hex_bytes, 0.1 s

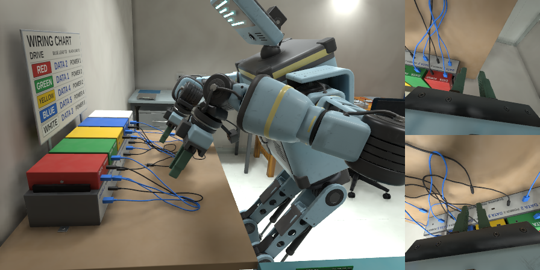R -135 365 962, -50 87 1, -2 0 -100, 20. L -51 285 555, -49 87 -6, 10 -1 -99, 28. Base. Camera 1288, 2 34 94, 100 -5 0

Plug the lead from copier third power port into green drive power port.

7FD80483880E7FC813D27800800800800800800BF6800800800
